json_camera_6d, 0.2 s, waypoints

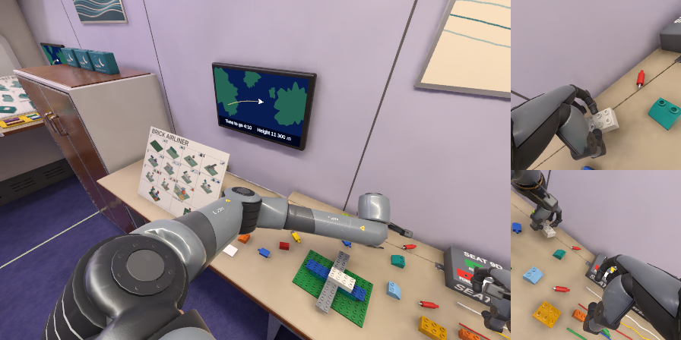R 485 288 444, 0 82 57, 57 -47 67, 25, tips 17 18 107, 27 75 108, 6 44 74, -13 40 66. L 383 214 713, 1 82 58, -58 47 -66, 15, tips 17 -24 108, 26 -66 109, 6 -45 64, -13 -42 57. Base. Head 45 35. Camera 1393, 0 -82 -57
{"right": {"position": [0.485, 0.288, 0.444], "rotation": [-0.821, -0.325, 0.469, 0.571, -0.470, 0.674], "gripper": 0.025, "thumb": [0.017, 0.018, 0.107], "index": [0.027, 0.075, 0.108], "middle": [0.006, 0.044, 0.074], "ring": [-0.013, 0.040, 0.066]}, "left": {"position": [0.383, 0.214, 0.713], "rotation": [0.814, 0.331, -0.477, -0.581, 0.473, -0.662], "gripper": 0.015, "thumb": [0.017, -0.024, 0.108], "index": [0.026, -0.066, 0.109], "middle": [0.006, -0.045, 0.064], "ring": [-0.013, -0.042, 0.057]}, "base": [0.000, 0.000, 0.000], "head": [0.785, 0.611]}

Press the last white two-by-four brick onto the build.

{"right": {"position": [0.486, 0.289, 0.444], "rotation": [-0.821, -0.324, 0.470, 0.571, -0.470, 0.673], "gripper": 0.025, "thumb": [0.016, 0.017, 0.107], "index": [0.027, 0.075, 0.108], "middle": [0.006, 0.044, 0.074], "ring": [-0.013, 0.040, 0.066]}, "left": {"position": [0.323, 0.204, 0.658], "rotation": [0.814, 0.332, -0.476, -0.581, 0.472, -0.663], "gripper": 0.001, "thumb": [0.020, -0.043, 0.100], "index": [0.025, -0.048, 0.099], "middle": [0.006, -0.045, 0.064], "ring": [-0.013, -0.041, 0.058]}, "base": [0.000, 0.000, 0.000], "head": [0.785, 0.611]}
